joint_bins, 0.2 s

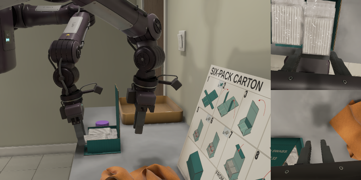R joints 104 39 -122 87 -65 24 -40, 510 -206 109, -13 17 -98, -4 -98 -17, 21. L joints 94 -7 -116 101 -66 -11 15, 348 -77 45, 18 0 -98, -4 -100 0, 64. Torso joints 745. Base. Camera 359 -986 373, 18 97 -19, 98 -19 -2

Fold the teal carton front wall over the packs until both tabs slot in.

128 128 128 128 128 128 128 48 127 130 128 137 126 124 135 148 128 128 128 128
